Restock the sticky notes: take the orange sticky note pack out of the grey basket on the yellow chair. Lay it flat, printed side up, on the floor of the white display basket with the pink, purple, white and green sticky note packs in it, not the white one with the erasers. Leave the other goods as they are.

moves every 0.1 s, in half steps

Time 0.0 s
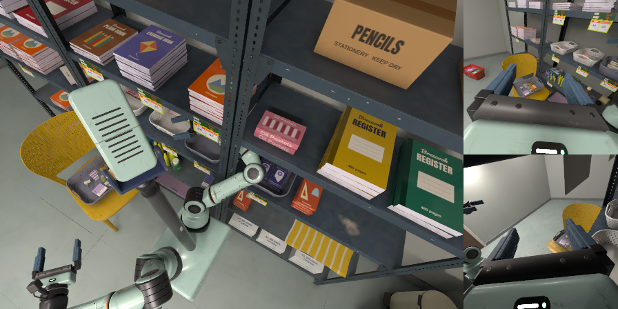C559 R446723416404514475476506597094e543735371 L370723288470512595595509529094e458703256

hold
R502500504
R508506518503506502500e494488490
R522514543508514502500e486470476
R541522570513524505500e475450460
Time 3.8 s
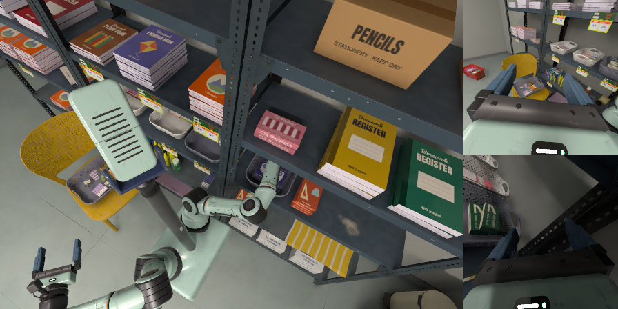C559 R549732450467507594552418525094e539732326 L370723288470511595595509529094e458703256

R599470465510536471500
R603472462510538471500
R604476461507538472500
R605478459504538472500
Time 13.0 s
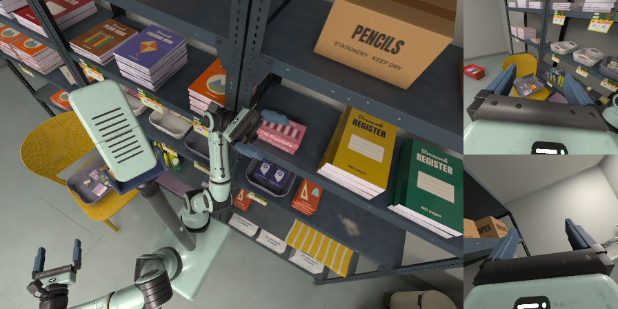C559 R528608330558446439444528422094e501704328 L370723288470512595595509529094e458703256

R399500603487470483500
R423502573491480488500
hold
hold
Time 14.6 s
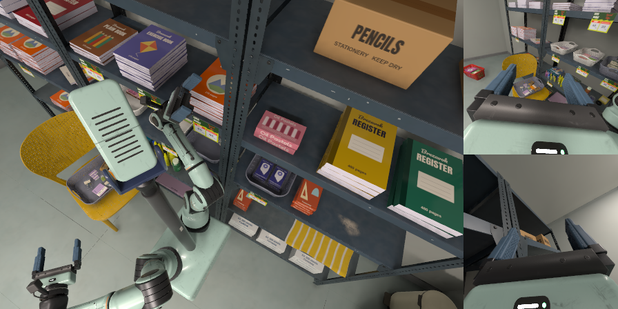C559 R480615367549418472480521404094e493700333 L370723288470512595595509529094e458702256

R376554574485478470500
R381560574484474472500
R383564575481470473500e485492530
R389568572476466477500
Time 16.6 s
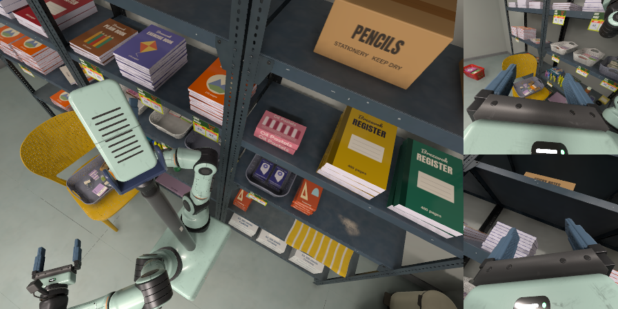C559 R415661401502432573570449450094e489698361 L370723288470511595595509529094e458702256

R439550490463464497500
R439552486461464496500
R439552481462464494500
R440554477462464494500
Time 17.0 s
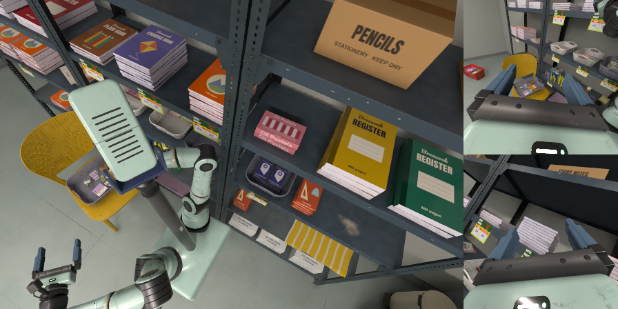C559 R405669399485449585576439477094e487698365 L370723288470512595595509529094e458702256

R440554472462464494500
R441558470460466493500
R443558467461466491500
R444562465462466490500
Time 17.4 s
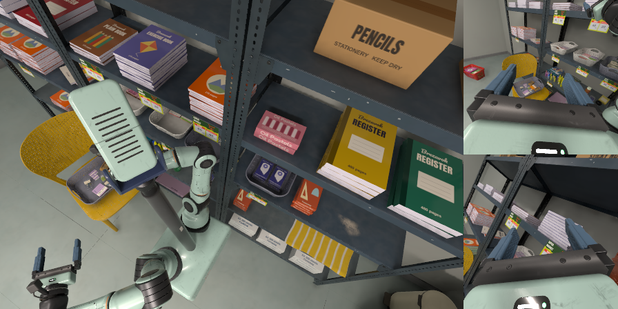C559 R396678394467469589575434505094e486699368 L370723288470512595595509529094e458702256

R446562462462468490500
R447564460460468489500
R447566460459468488500
R448568458459468488500
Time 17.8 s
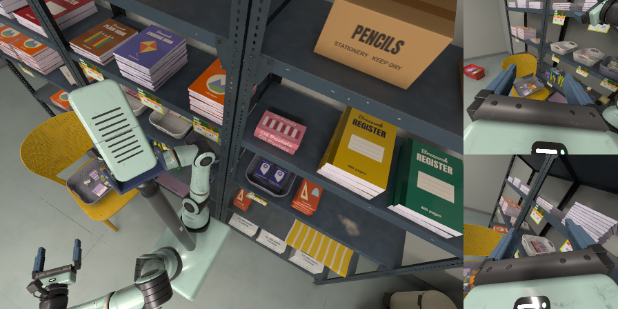C559 R387689388450491586568434533094e484699371 L370723288470512595595509529094e458702256

R451572458459470488500
R451574458459470488500
R451574458459472488500
R451576458456472488500
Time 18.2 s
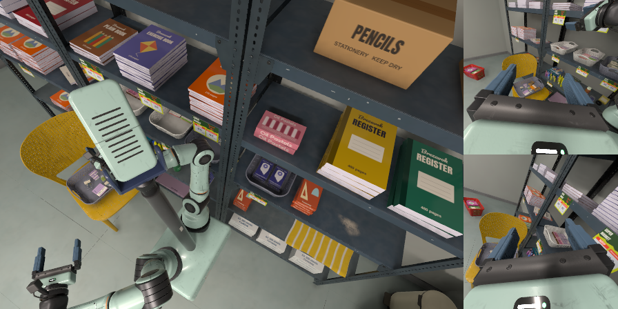C559 R379700381437513576556440557094e482699372 L370723288470511595595509529094e458702256

R450578455456474488500
R448582454456476488500
R445586455456476488500
R440590456454478487500
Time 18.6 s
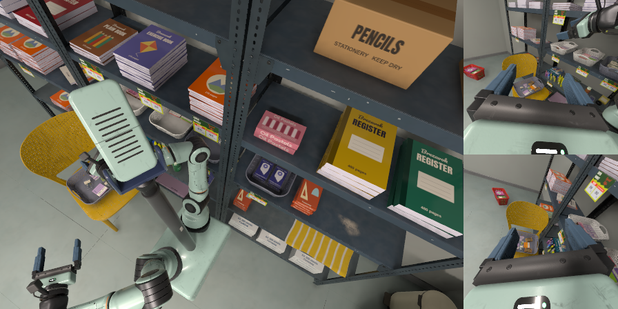C559 R371714374429535561543454577094e479700375 L370723288470511595595509529094e458702256

R437596457452480486500
R432606461452484486500
R428614465453486485500
R425622473453490485500
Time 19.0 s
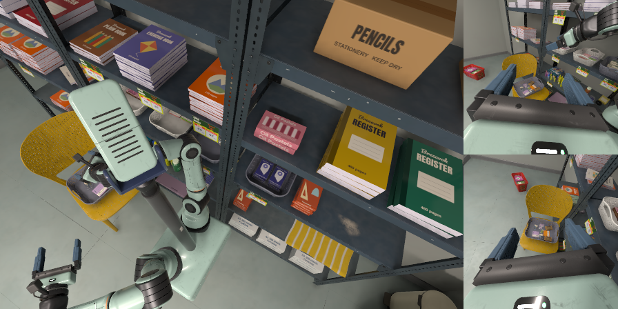C559 R360731368428554543533473590094e470701379 L370723288470512595595509529094e458702256

R426628480454492483500
R428632493458498485500
R430634506462502485500e415544543
R435634520469506486500e417548544
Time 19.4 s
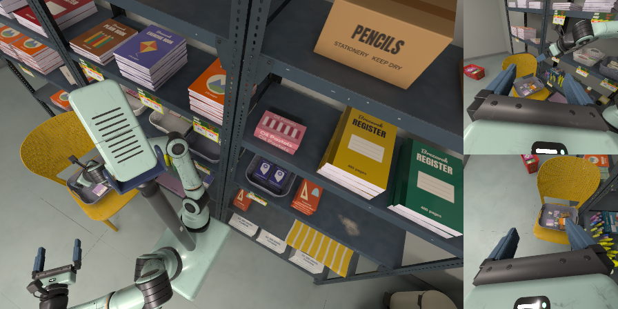C559 R348752367433568528531492595094e456706384 L370723288470512595595509529094e458703256

R441634535473508487500
R446630550478512490500
R452628560484514491500
R459626571489516491500
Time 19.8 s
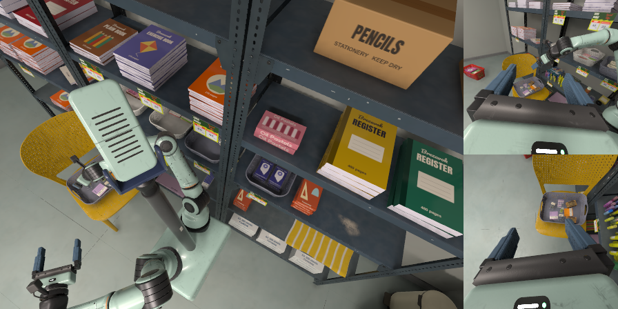C559 R339773375439576523536501593094e444715391 L370723288470512595595509529094e458702256

R467624578493516492500
R476620585498516492500
R482620591500516493500
R488616592502514492500
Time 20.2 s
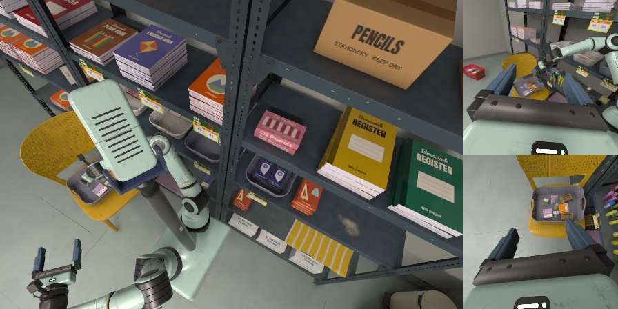C559 R335792388445579527545501589094e436723396 L370723288470512595595509529094e458702256

R495614592504514493500
R502604584506512494500
R504594576506510494500
R508580567506508494500e483542525
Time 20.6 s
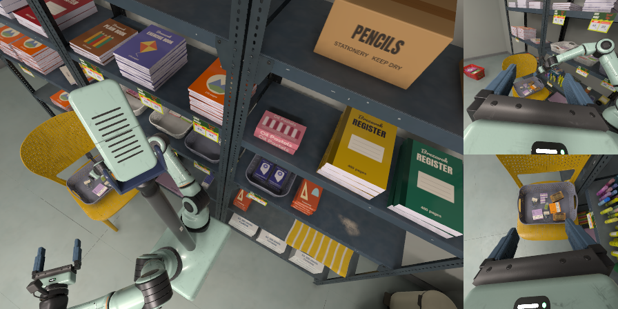C559 R335807400449580532550497587094e431731400 L370723288470512595595509529094e458702256

R507568555505506496500
R507546536504504498500
hold
hold
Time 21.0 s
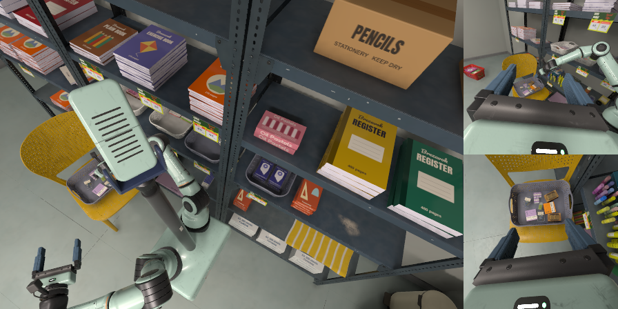C559 R336816408452580535552494585094e430735403 L370723288470512595595509529094e458702256

hold
hold
R501502498 L500502500
R501510498e501508494 L500510500e503512495
R503520499e502518489 L501520498e504524489
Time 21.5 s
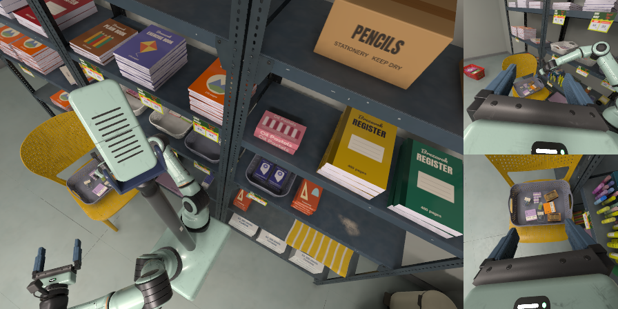C559 R336817408452580535552494585094e430736403 L370724288470512595595509529094e458703255

R503534499e503532488 L501532498e506538485
R503542499e503544488 L501542498e507548483
R500554500e501554487 L500554500e506554482
R500564500e498560487 L499564502e505556484
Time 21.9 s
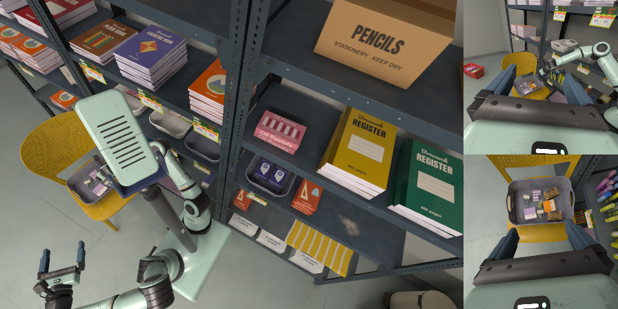C559 R337824407452580535552494585094e430742401 L370731288470512595595509529094e459709253

R500568500e497562489 L500568500e502556485
R500564500e498560492 L500564500e503556488
R499560502e500558493 L500560500e502556489
R497556501e499558495 L499558502e502556492
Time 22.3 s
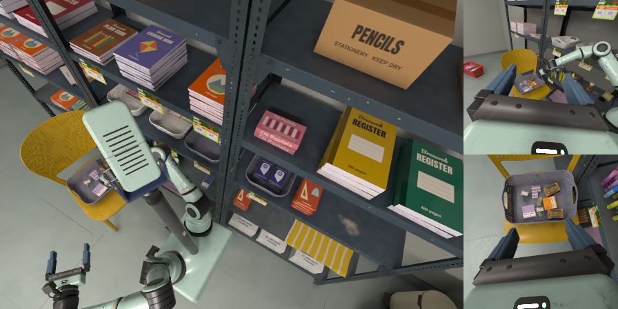C559 R337834407452580535552494585094e430751399 L370740288470511595595509529094e459718251

R498556499e499558495 L499558502e501556494
R498558499e498558496 L497560501e500556496
R500560500e498558496 L498560499e500556496
R499558502e498556496 L500558500e500558496
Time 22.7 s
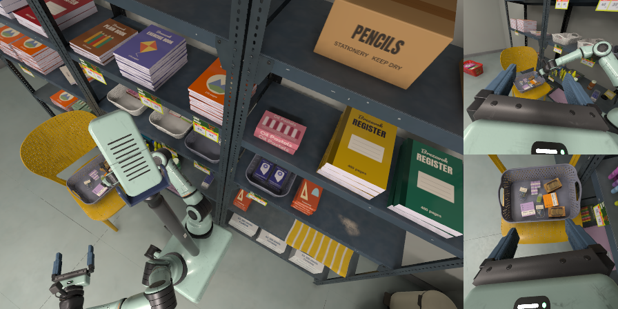C559 R336844407452580535552494585094e430761399 L370751288470511595595509529094e459727250

R499560502e498556496 L500558500e500558496
R499556502e497556498 L499556502e501558498
R499558502498500499500e497556498 L499558502e500560500
R500558500e497556498 L499558502e500562500
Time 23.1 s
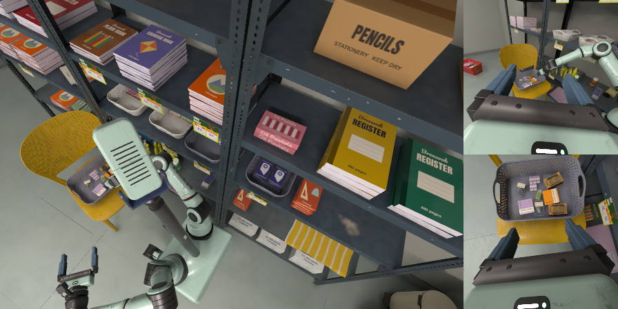C559 R336852408452580535552494585094e429770398 L370759288470511595595509529094e459737249

R500558500e497556498 L500558500e500564500
R498558499e497556501 L498558499e500564500
R500556500e497554501 L498556499e501564503
R499556502e497554501 L500556500e501566503
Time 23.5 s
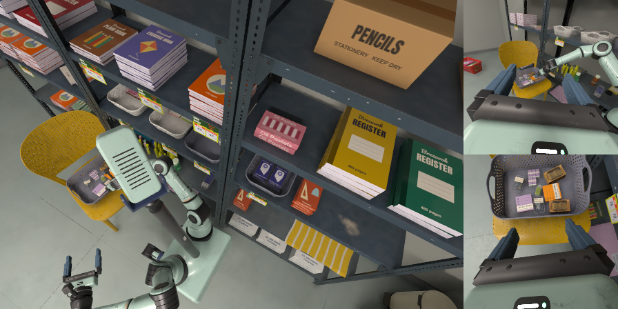C559 R336863408452581535552494585094e429778398 L370769288470511595595509529094e459747249

R499554502e497552501 L500554500e502566504
R500554500e497552501 L500554500e503566502
R500552500e497548501 L500552500e502566501
R500550500e497546498 L500552500e502564501
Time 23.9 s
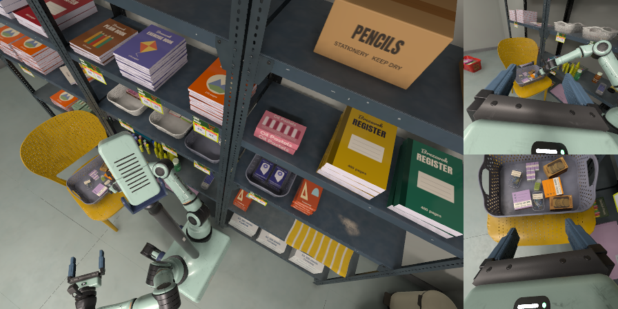C559 R336870408452581535552494585094e429787398 L370777288470512595595509529094e459758250

R500544500502500501500e498542499 L503546499e503562502
R501536498e498534499 L503538499e504554500
R502524501e499522497 L503526499e504538498
R502514501 Le503520495
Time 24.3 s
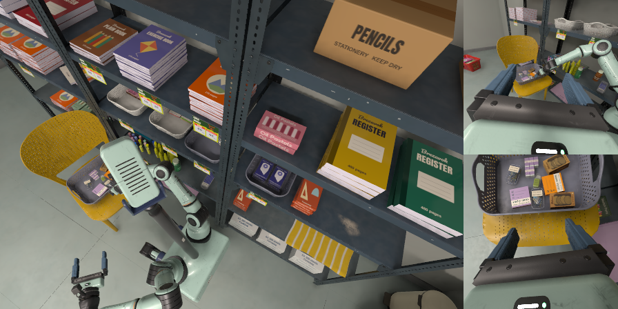C559 R336877408452580535552494585094e429792398 L370784288470511595595509529094e460767250

hold
hold
hold
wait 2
R486510513497504498500
